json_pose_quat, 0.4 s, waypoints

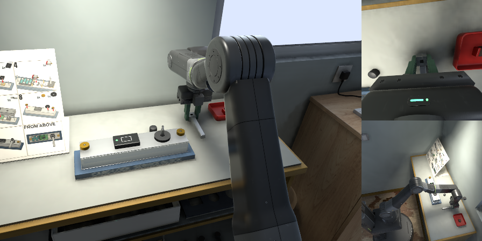R 712 -78 24, 7 0 -100, 0 -100 0, 26. Base. Camera -51 255 587, 76 -29 -58, -31 -95 7
{"arm": {"position": [0.712, -0.078, 0.024], "rotation": [0.001, -0.999, 0.002, -0.034], "gripper": 0.026}, "base": [0.000, 0.000, 0.000]}

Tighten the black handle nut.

{"arm": {"position": [0.632, 0.004, 0.119], "rotation": [0.001, -1.000, 0.000, -0.016], "gripper": 0.001}}
